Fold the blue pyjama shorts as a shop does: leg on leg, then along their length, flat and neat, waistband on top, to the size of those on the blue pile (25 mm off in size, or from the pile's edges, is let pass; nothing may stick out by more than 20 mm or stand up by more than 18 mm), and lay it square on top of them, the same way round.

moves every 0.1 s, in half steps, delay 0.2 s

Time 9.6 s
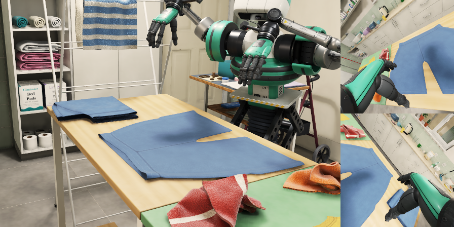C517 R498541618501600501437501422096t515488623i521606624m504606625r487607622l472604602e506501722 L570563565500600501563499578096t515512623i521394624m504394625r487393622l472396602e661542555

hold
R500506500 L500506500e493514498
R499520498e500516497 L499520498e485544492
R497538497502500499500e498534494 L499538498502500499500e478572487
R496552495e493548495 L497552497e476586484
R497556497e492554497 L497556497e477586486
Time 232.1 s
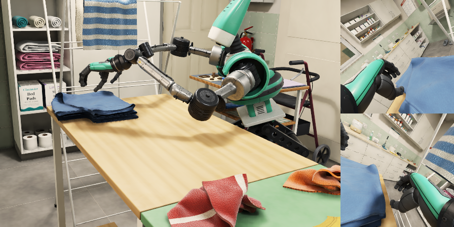C517 R430590679458590486409458500034t515522625i521571626m504572625r488572621l472574609e515561761 L423587620457590503590543491034t514478624i521429625m504429625r487428622l472426609e534591582

R492498497505480503500 L532502488501476502500
R492498494504480505500 L530502489501476502500
R491498492504480505500e502496506 L530500492501478502500
R491500492505480503500 L530502495500478500500
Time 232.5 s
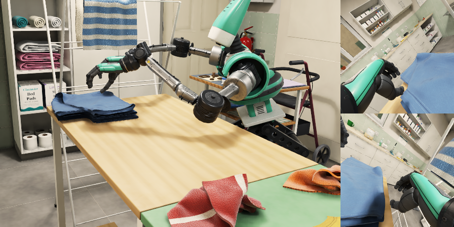C517 R428589678458589483412456484034t515522625i521571626m504572625r488572621l472574609e515562763 L430588617456589495589545507034t514478624i521429625m504429625r487428622l472426609e538592579

R489498491505480503500 L529502496498478501500
R489500491504482505500 L527502500498480501500
R488500489504482505500 L524502503500482500500e499494498
R488500489505484503500 L521504506500482500500e496498501
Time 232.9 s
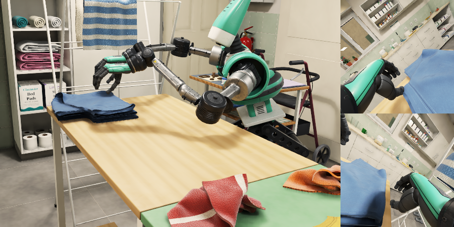C517 R425589676459589480416454470034t515522625i521571626m504572625r488572621l472574609e515562763 L436588616455589488586546521034t514478624i521429625m504429625r487428622l472426609e540592578

R488498489504484502500 L521502506501482502500
R489498488503484503500 L519504510501484502500
R491498489503486503500 L516502510500486500500
R495500494 L510502505500490500500
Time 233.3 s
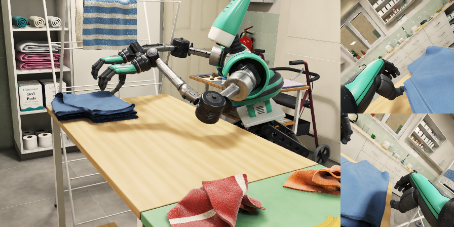C517 R423589673459589478422454459034t515522625i521571626m504572625r488572621l472574609e514562761 L441589617456588483582547532034t514478624i521429625m504429625r487428622l472426609e538593579

L504500502
hold
hold
Lt501500501i500499500
Lt515493501i501489501m500495501r500499500
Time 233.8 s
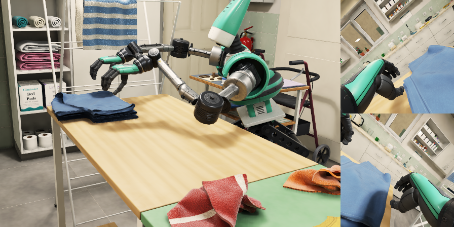C517 R422589672460589477423454456034t515522625i521571626m504572625r488572621l472574609e514562760 L442589618457588481581547536034t514478624i521429625m504429625r487428622l472426609e537593580

Lt540476493i502467497m499473504r499488502l499496500
Lt550455478i504447486m500452499r498466500l494481497
Lt537441462i504443474m500437485r496440484l490466489
R500498500 Lt503439455i503461475m501451479r497446479l490463482
Lt489460469i502483485m501472483r498468482l494471481
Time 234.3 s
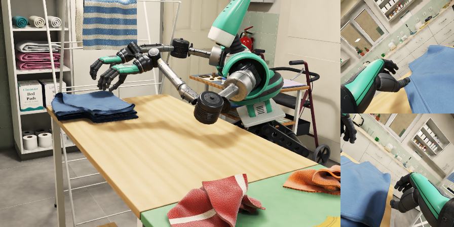C517 R422589672460589477423454456034t515522625i521571626m504572625r488572621l472574609e514562760 L442589618457588481581547536043t562447613i524386619m504392628r486405624l469414608e537593580

Lt490483486i501494493m500489491
Lt492494497m500491491r499493492l499493493
Ri500501500 Li500498498r499494493l499497496
Rt515507500i501513500m500505501
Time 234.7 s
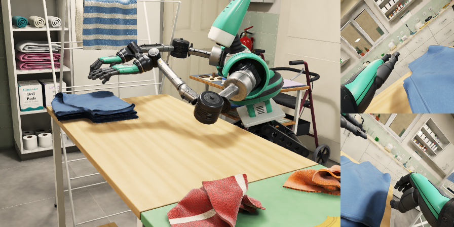C517 R422589672460589477423454456034t515522625i521571626m504572625r488572621l472574609e514562760 L442589618457588481581547536028t560399575i527358598m504352608r483361604l461379588e537593580

Rt539525493i503538495m500522503r499513502l499504500
Rt550545477i504556484m500556496r497536499l495518497 Lt501500500
Rt537559461i505553476m500570480r496553490l491534489
Rt504561455m500555475r496557475l490537482
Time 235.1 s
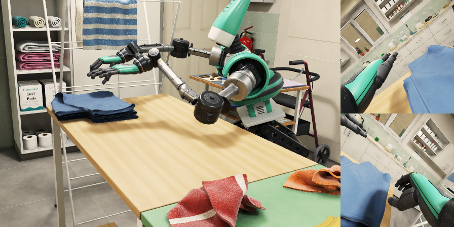C517 R422589672460589477423454456041t542535623i522596624m504586628r487580623l472576610e514562760 L442589618457588481581547536029t556396575i527357597m504347602r482355597l460377585e537593580

Rt486542468l493530480 Lt499500500
Rt486519487i501508492m500508492r499518485l497515487 Lt498499500
Rt492504499m500503496r500505494l499508492
Rt497501501r500502498 Lt500499500
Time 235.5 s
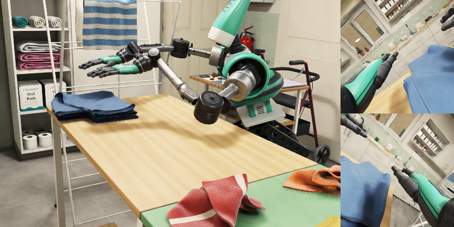C517 R422589672460589477423454456028t560602574i527639602m504651605r483642601l461618590e514562760 L442589618457588481581547536030t558397575i527357597m504347602r482355597l460377585e537593580

Rt499500500 Lt500500499e503478492
Lt501500500e508458482
Lt499500500e510452481
Rt498501500 Le508456485
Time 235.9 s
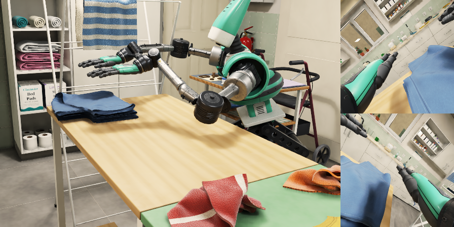C517 R422589672460589477423454456030t557603574i527643597m504653602r483645597l460623585e514562760 L442589618457588481581547536030t557397574i527357597m504347602r482355597l460377585e538589578

Rt497501500 Le508458488
Rt499501500 Lt498499500e508458491
Lt498499500e508460493
Lt499499500e506464495
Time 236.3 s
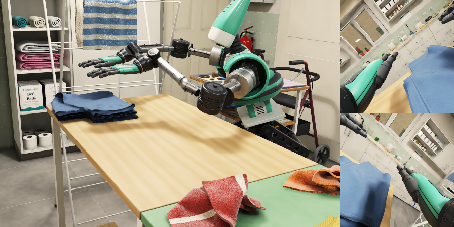C517 R422589672460589477423454456029t555604574i527643597m504653602r483645597l460623585e514562760 L442589618457588481581547536030t557397574i527357597m504347602r482355597l460377585e540580575

Lt501500500
Lt501500500
Lt501501500
Lt501501500
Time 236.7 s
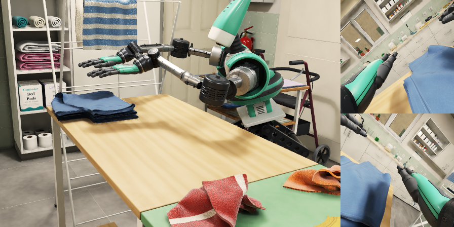C517 R422589672460589477423454456029t556604574i527643597m504653602r483645597l460623585e514563760 L442589617457588481581547536029t556396574i527357597m504347602r482355597l460377585e541575574

Lt499500500
R502504499 L501504502t498499500
R502516499 L505518503
R502528499498500501500 L512530505498498501500
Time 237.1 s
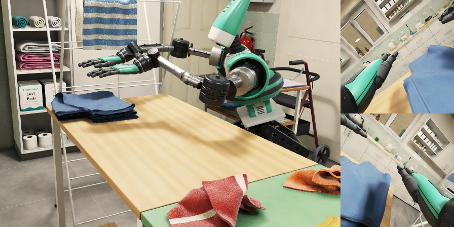C517 R422589672460589477423453456029t556604574i527643597m504653602r483645597l460623585e514563760 L442589617457588481581547536030t557397574i527357597m504347602r482355597l460377585e541575574

R502536499 L515538505
R502540499500500503500e498516501 L515544508498498501500
R500544497e500516500 L516546510498496501500
R502542496498498501500 L518548508
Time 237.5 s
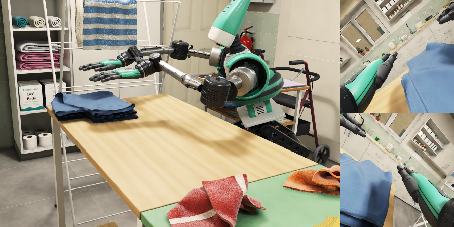C517 R422595672459588476423453456029t556604574i527643597m504653602r483645597l460623585e514566761 L444596618457588480580548536029t556396574i527357597m504347602r482355597l460377585e542578573

R502548496498498501500 L518550508498498501500
R500544497 L518548508498498501500
R502542499500500503500 L518546508498496501500
R503540497 L517544507
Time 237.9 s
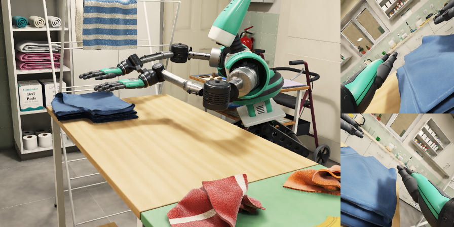C517 R422605671458587476424451456029t556604574i527643597m504653602r483645597l460623585e513572761 L448606620456587479579549538029t556396574i527357597m504347602r482355597l460377585e543581573

R503536497498500501500 L514540507498498501500
R500528497 L512532505
R500516500 L507516505
L503504500
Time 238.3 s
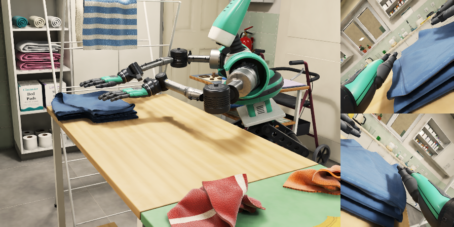C517 R422613671457587475425450456029t556604574i527643597m504653602r483645597l460623585e513577761 L451615622455586477577550539029t556396574i527357597m504347602r482355597l460377585e543584573

hold
hold
hold
hold
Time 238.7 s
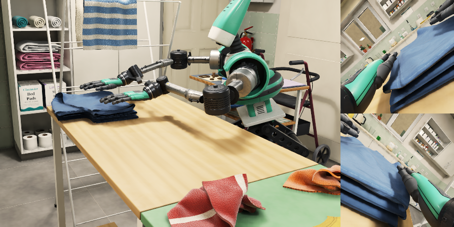C517 R422615671457587475425450457029t556604574i527643597m504653602r483645597l460623585e513578761 L452617622456587477577550539029t556396574i527357597m504347602r482355597l460377585e544584573

R500500500
hold
R500500500
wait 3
R500502500 L500504500
R500508500 L500508500
R500514500 L500512500
R500514500 L500514500
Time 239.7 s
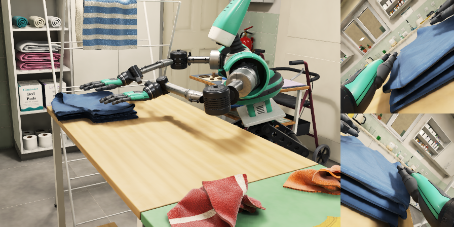C517 R422616671457587475425450456029t556604574i527643597m504653602r483645597l460623585e513578760 L452617622455586477577550539029t556396574i527357597m504347602r482355597l460377585e544584573

R500512500 L500514500
R500512500 L500514500
R500514500 L500512500
R502514499 L500512500
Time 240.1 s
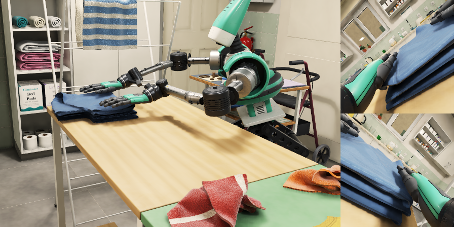C517 R422619671457587475425450457029t556604574i527643597m504653602r483645597l460623585e513580760 L451620622456586477577550539029t556396574i527357597m504347602r482355597l460377585e544585574

R502512499 L500514500
R500512500 L500514500
R500514500 L500514500
R500514500 L500514500
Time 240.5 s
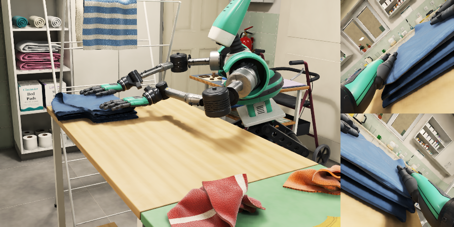C517 R422621671457587475425450457029t556604574i527643597m504653602r483645597l460623585e514582760 L451623622456586477577550539029t556396574i527357597m504347602r482355597l460377585e544586574

R500514500 L500514500
R500514500 L500514500
R499514498 L500516500
R499514498t501499500m501500501
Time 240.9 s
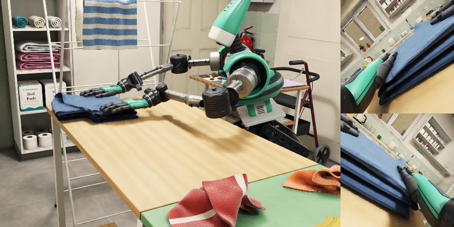C517 R422623671457586475425450457030t555604574i527644596m504654601r483645597l460623585e514584759 L451625622455586477577550539029t556396574i527357597m504347602r482355597l460377585e544587574

R499516498m501499501
Ri499498501 L499516498
R499518498t503499501m500498502 Lt500501501
hold
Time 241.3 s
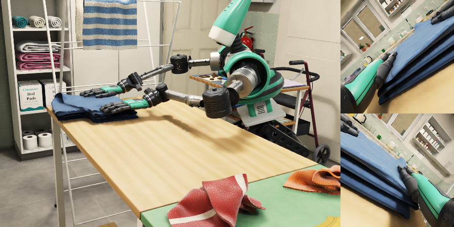C517 R422623671457587474425450457030t554605574i527644596m504654601r483645597l460623585e514584759 L451625622455587478577550539029t555396574i527357597m504346602r482355597l460377585e544587574

hold
Rt503499501i500499502 Lt501501502
L500516500497500500500
Lt501501502
Rt503498501m501498503
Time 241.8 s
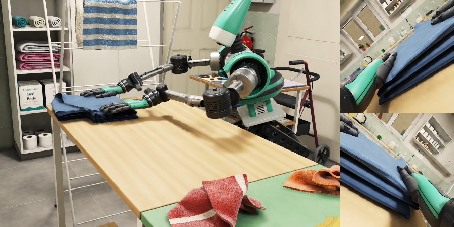C517 R422623670457587474425450457030t556604574i526644596m504654601r483645597l460623585e514584759 L451625622455587478577550539029t555396574i527357597m504346602r482355597l460377585e544587574

Rt502499501 Lt502501501
Rt501499501m501497503 L499518496t503501501
Ri500498502 Lt501501501
Rt501499500
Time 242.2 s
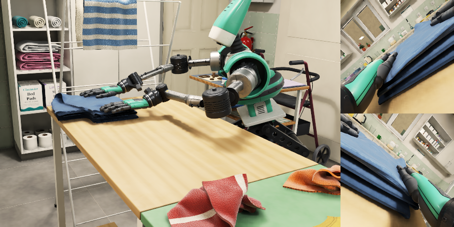C517 R422623670457587474425450457031t557603574i527644596m504654602r483645597l460623585e514584759 L451625622455587478577550539029t556396574i527357597m504347602r482355597l460377585e543587574

Rt500499500 L499518498
Rm501498502
Rt501499500 Lt501501501
Rt502500501i500499501 L500516497
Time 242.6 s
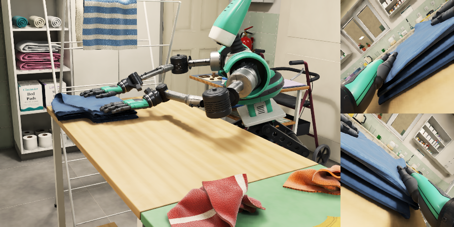C517 R422623671457586474425450457029t554604574i527643597m504653602r483645597l460623585e514584759 L451625622455586478577550539029t556396574i527357597m504346602r482355597l460377585e544587574

R499510498t501500501 L500508497
R499498498t502499501 L499498496
R496486501t502499500 L499486496
R497476503503500503500i500500501 L500474497497500500500
R498470501 L502470499
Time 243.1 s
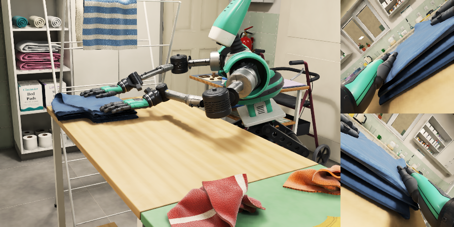C517 R422623670457587475425450457029t555604575i527643597m505653602r483645597l460623585e514583760 L451625622456587478577550539030t557397575i527357597m504347602r482355597l460377585e544587574

R503472500t500501500i500501499m499501499 L502472499t499499500
R503482500t499501500m499502498 L502484499t499499499
R500494500
Lt501500499
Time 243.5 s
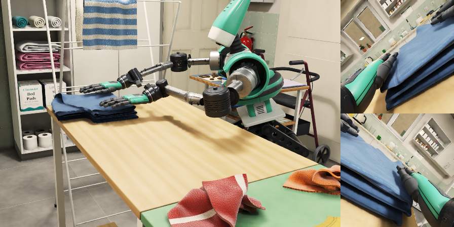C517 R422617671456586475426450456029t557603575i527643598m505652603r483645597l460623585e513580760 L452619621456587477577550539030t557397575i527357597m504347602r482355597l460377585e544585573

Rt498501500 Lt501500500
Rt499500500 Lt499500500
hold
Rt501500500
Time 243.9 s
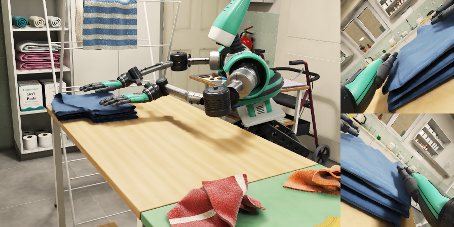C517 R422617671456586475426450456030t555604575i527644597m504653602r483645597l460623585e513580760 L451619621456587477577550539030t557397574i527357597m504347602r482355597l460377585e544585573

Rt501500500 L501502502
Lt497499500
Lt501500500
Rt501500500
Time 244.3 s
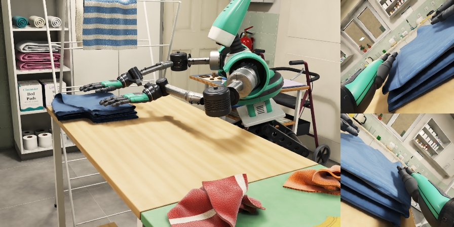C517 R422617671456586475426450456030t556604575i527644597m504653602r483645597l460623585e513580760 L452619621456587477577550539029t555396574i527357597m504347602r482355597l460377585e544585573

hold
R497498500502500499500 L497498497
R493490498500500497500t499500500 L492488494502502499500
R490484495499500496500t498501500 L488482492504502499500
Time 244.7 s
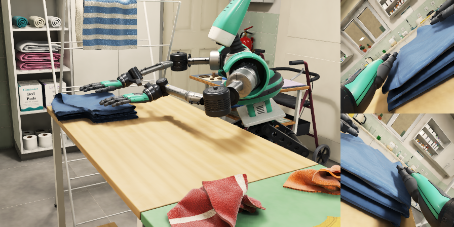C517 R422617671456586475425450456030t557603574i527644597m504653602r483645597l460623585e513580760 L452619621456587477577550539029t556396574i527357597m504347602r482355597l460377585e544585573

R488484492498498494500 L485480489507502499500
R485488492499498493500t500501500 L484484488
R481494490499498493500t500500499 L480490486506502498500
R477498488498498494500t501500500 L476496484506502498500
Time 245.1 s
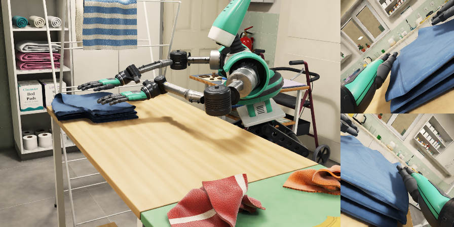C517 R419614669460588474424452456030t556604574i527644597m504653602r483645597l460623585e513577756 L449616619456588480578548539029t556396574i527357597m504347602r482355597l460377585e545584573

R475500487499498496500 L473500481506500498500
R475502487499500496500 L471504482506500498500
R478504490499500496500 L473504484504500499500
R483508493499500496500t498501500 L480508486504500499500
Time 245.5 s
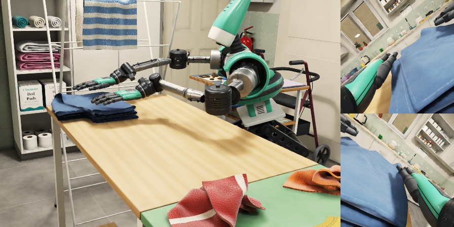C517 R415614667464589473423456455030t557603574i527644597m504653602r483645597l460623585e512576748 L443615616458589484580545541029t556396574i527357597m504347602r482355597l460377585e544584573

R490512495 L488512492
R496514498500500500500 L493516495
R499518498t500499500 L496522498
R499516498t501499500 L499520498
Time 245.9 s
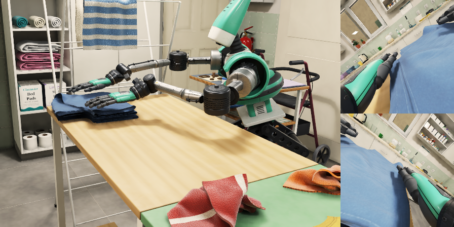C517 R412616665467590473422457455029t556604574i527644597m504653602r483645597l460623585e512578743 L439617614459590486580543542029t556396574i527357597m504347602r482355597l460377585e544584574

R500510500t501500500
hold
hold
Rt499500500
